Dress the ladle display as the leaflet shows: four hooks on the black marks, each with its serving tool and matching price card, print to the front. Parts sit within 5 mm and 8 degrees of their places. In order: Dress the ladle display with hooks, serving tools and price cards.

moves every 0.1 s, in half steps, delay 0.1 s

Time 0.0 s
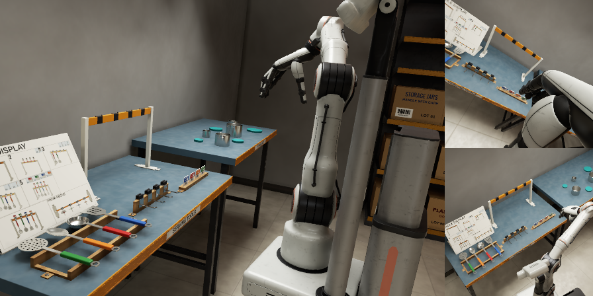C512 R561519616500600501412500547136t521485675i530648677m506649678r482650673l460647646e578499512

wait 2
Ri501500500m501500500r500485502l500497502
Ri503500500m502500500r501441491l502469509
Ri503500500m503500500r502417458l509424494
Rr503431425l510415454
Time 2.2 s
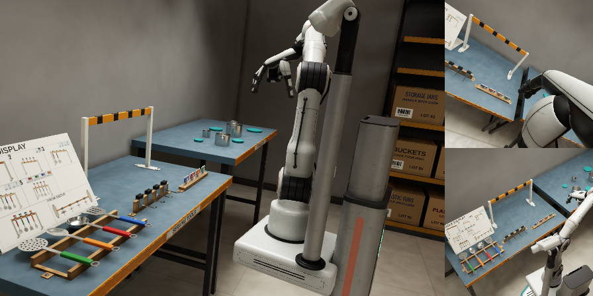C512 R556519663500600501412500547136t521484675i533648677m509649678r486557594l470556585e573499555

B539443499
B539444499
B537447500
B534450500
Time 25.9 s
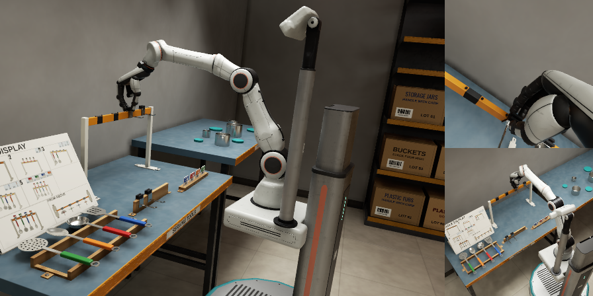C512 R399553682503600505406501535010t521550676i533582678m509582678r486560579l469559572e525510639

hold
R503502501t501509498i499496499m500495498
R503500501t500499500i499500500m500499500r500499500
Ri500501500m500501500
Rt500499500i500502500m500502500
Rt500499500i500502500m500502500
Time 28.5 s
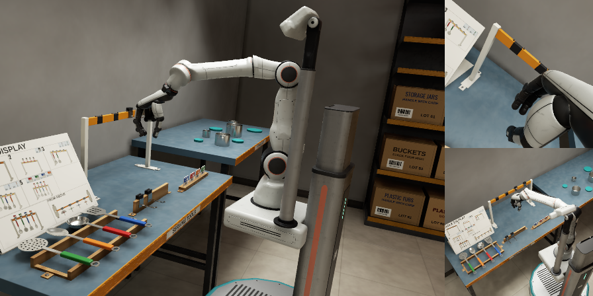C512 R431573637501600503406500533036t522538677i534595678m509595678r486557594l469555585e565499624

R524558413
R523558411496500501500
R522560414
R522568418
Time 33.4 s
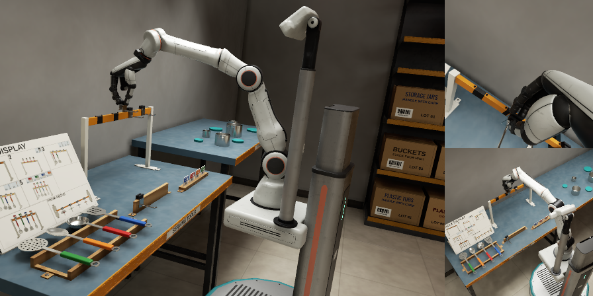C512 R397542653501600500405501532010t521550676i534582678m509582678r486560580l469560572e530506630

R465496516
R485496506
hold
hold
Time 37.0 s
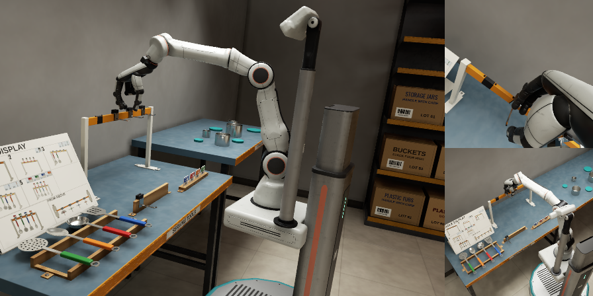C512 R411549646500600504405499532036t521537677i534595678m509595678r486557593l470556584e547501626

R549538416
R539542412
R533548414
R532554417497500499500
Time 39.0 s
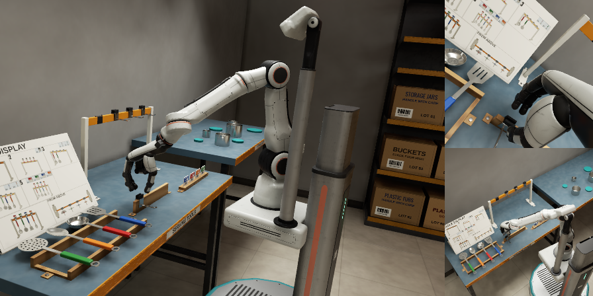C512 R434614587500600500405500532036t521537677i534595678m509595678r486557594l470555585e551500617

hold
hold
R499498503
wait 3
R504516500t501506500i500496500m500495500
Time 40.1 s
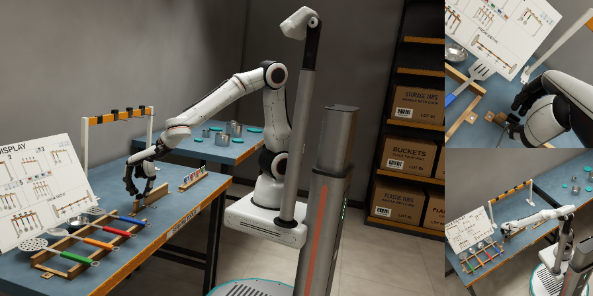C512 R434619587500600501405500532026t521543677i534591678m509590678r486557594l470555585e548501616

Rt500505500i500496500m500495500
Rt500505500i500496500m500495500
Rt500505500i500496500m500495500
Rt500500499i500495500m500499499
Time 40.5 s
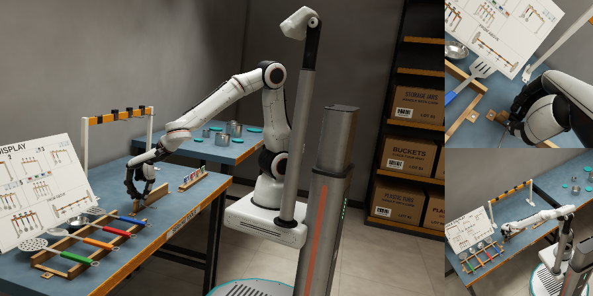C512 R435621587500600500405500532015t521549677i534586678m509584678r486557594l470555585e547501616

Rt500500499i500495500m500500499
Rt500508498i499498499m500495498r500500499l501500499
R503496501t501516496i498496498m500491497r500500496l501501496
R503482501t502521494i498493497m499489496
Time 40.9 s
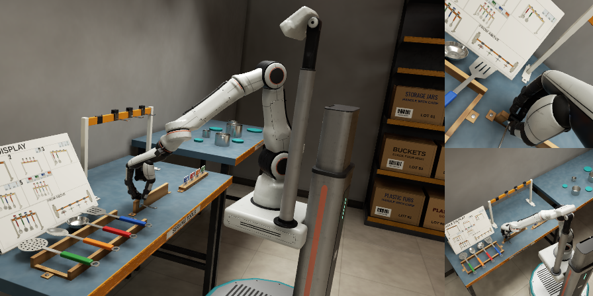C512 R434621587500600500405500532013t521549676i534583678m509584678r486557594l470555585e547501616

R500464500r500500496l501501496
R500440500i499491497r500500496l501501496
R499422503r500500496
R491406510r500501496l500501497
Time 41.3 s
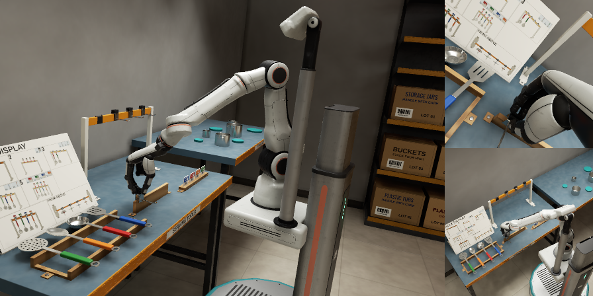C512 R434614587500600500405500532011t522551676i534584678m509583678r486557588l470557579e551500617

R482400520r500501496l500500497
R471402531r499501496l500501497
R462412541
R452414549t501518494r499501497l500501498
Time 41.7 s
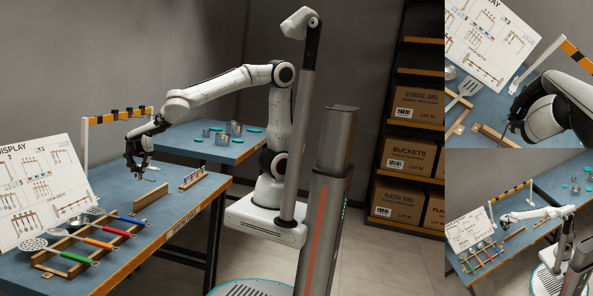C512 R431593591500600500405500532011t522551677i534584678m509583678r486558583l470558575e556499620

R449418552
R450422554500502500500r500502498l500501498
R450422554
R450422554
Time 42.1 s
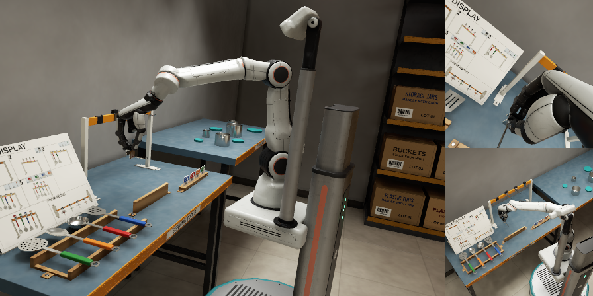C512 R420575602500600500406500533011t522551676i534584678m509583678r486559580l469559573e552500621

R452424553r499502499
R450420554
R448420553
R447430551
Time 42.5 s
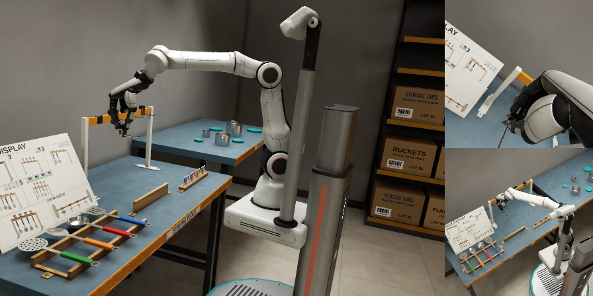C512 R409558613501600500406500533011t522551676i534584678m509583678r485561579l469559572e544501621

R442436550
R436450546
R434464539
R438480533
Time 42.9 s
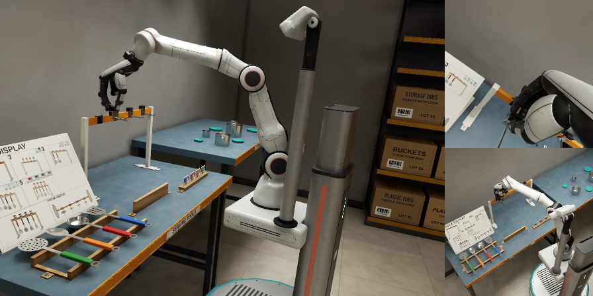C512 R396544624501600500406501533011t522551676i534584678m509583678r485561579l469559572e528507622

R446488526499500503500
R458494519
R472496511
R489496504
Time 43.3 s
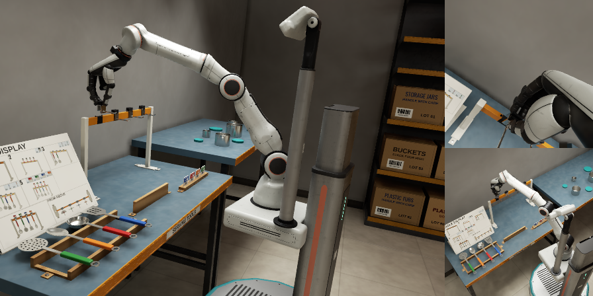C512 R383542630501600500406501533011t522551676i534584678m509583678r485561579l469559572e511517624

R499496503
hold
hold
R504508500506498498500
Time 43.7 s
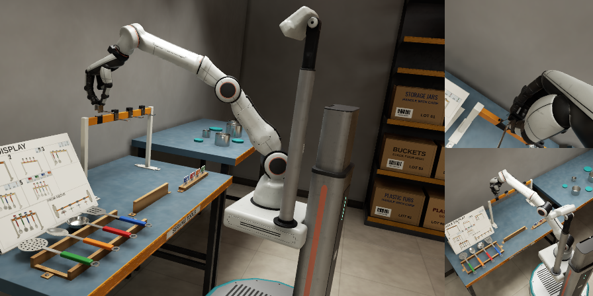C512 R381542630500600500406500533011t522551676i534584678m509583678r485561579l469559572e509519624

R504518499509496496500
R503522497
R504520500502498499500
R501514504
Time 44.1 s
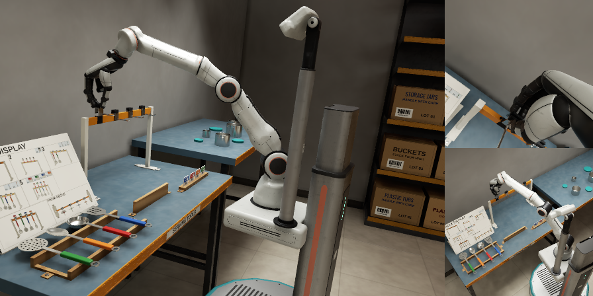C512 R381545630502600504405501531011t522551676i534584678m509583678r485561579l469559572e510518623

R499512503
R500516500
R504522500
R504524500
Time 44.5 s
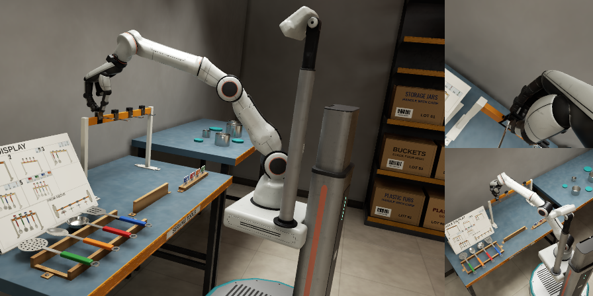C512 R381549630502600504405501531010t521551676i534584678m509583679r485561579l469559572e511517624

R504522500
R504512500
hold
hold
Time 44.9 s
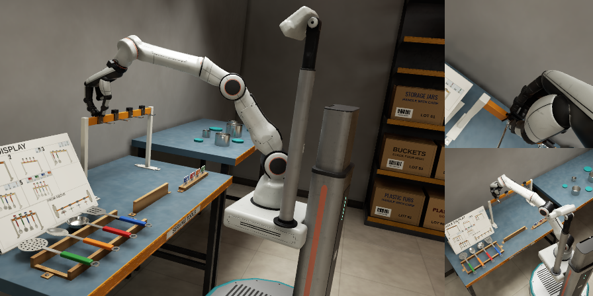C512 R381553630502600504405500531010t521551676i534584678m509583678r485561579l469559572e513516624

R503502501t501513496i499494498m500492497
R503500501t500505499i499498499m500497499
Rt500499500i500501500m500501500
R503500501t500499500i500501500m500501500
Rt500499500i500502500m500502500
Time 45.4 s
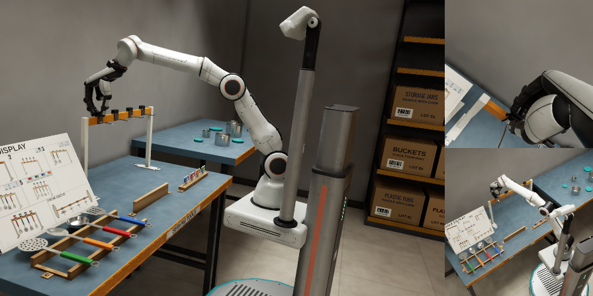C512 R381553630502600504405500531013t521550677i534585678m509584679r485561579l469559572e513516624

Rt500498500i500503500m500502500
Rt500494499i500506500m500506499r500499502l500499502
R503494501t500488499i500511500m500510499
R503482501t500486500i500512500m500512499r500497508l501497507
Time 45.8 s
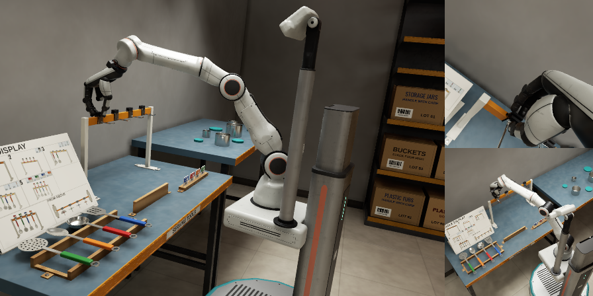C512 R381554630502600504405501531022t521545676i534590678m509589678r485560580l468559573e513516624

R503470501t500491500i500507500m500509500r500498506l501499504
R503458501l501498507
R503450501t500499500m500501500r500500503l501499506
R503458501r500500503
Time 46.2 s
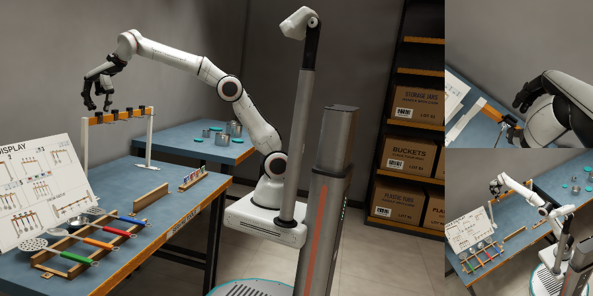C512 R381547630502600504405500531043t521534676i534599678m509599678r486558587l469556580e511518624

R502468499r500500503
R503484501r500500503l501500501
Rr500500503l501500501
hold
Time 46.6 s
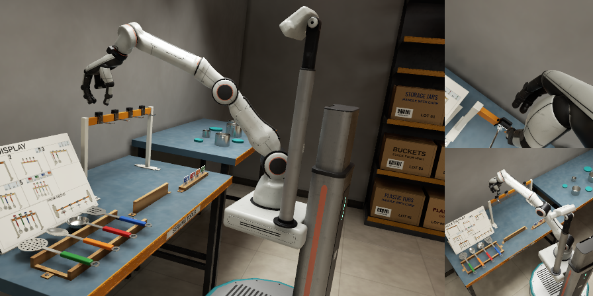C512 R381541630502600504405500531044t521534676i534599678m509599678r486558592l470556584e506521624

Rr500499502
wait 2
R504498500
R506498500
hold
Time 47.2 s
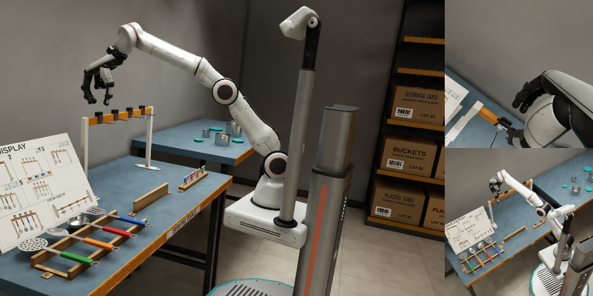C512 R381542630502600504405501531044t521534676i534599678m509599678r486557594l470556585e507521624

hold
hold
R503494501
R503484501e496490500
R504470500e497472499
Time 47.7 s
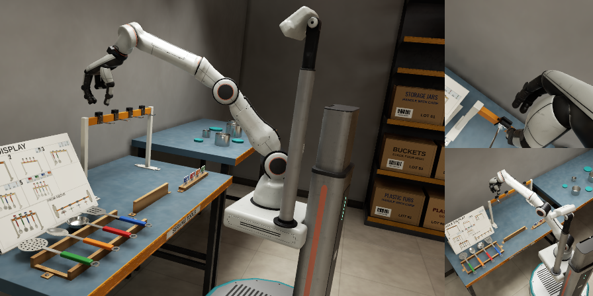C512 R381541630502600504405501531044t521534676i534599678m509599678r486557594l470556585e507521624

R504454500e494466500
R503446501e487472499
R503452501e489468500
R503458501e496464500
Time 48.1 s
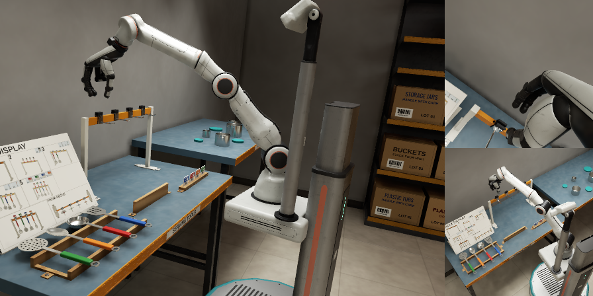C512 R381531630502600504405500531044t521534676i534599678m509599678r486557594l470556585e505513624

R504460500e498460501
R504460500e498462501
R503460501e497464499
R503462501e498462501
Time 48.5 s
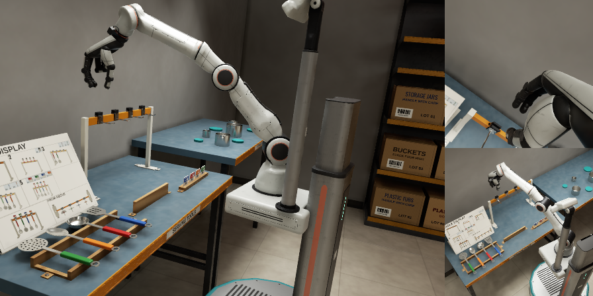C512 R381524630502600504405501531044t521534676i534599678m509599678r486557594l470556585e505506624

R503460501e500460500
R504458500e500460500
R504460500e500460500
R503470501e506454500
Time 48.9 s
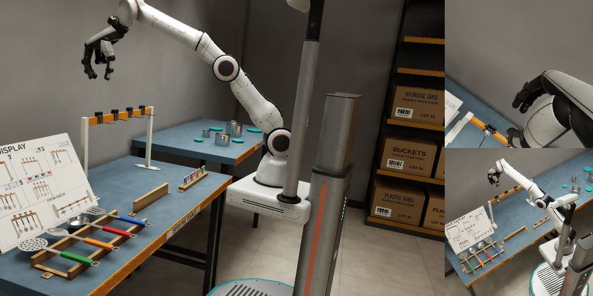C512 R381515630502600504405501531044t521534676i534599678m509599678r486557594l470556585e505498624

R503484501e509464501
Re504484500
hold
hold
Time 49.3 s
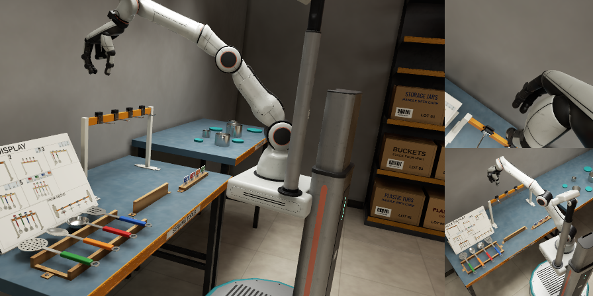C512 R381512630502600504405501531044t521534676i534599678m509599678r486557594l470556585e507491624

hold
R505496502
B498504500
B494512500
B488523500
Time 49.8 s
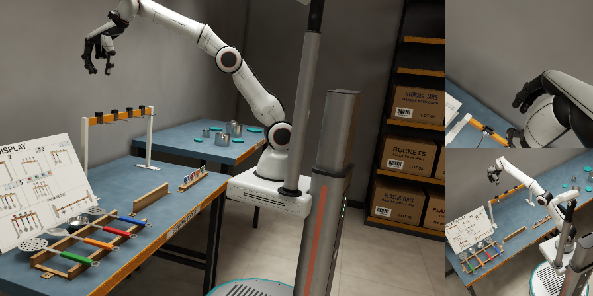C512 R381511630502600504405501531044t521534676i534599678m509599678r486557594l470556585e507491623

B482534500
B478543500
B475549500
B473553501
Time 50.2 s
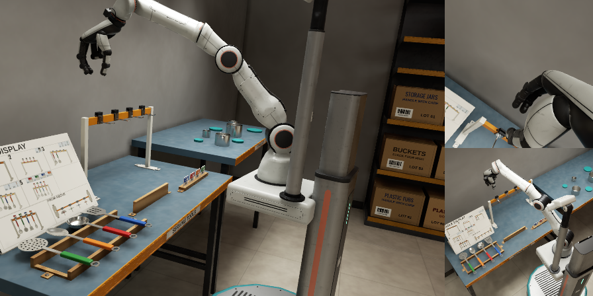C512 R381511611502600504405501531044t521534676i534599678m509599678r486557594l470556585e507491601

B471556501
B471556500
B472554500
B474550500
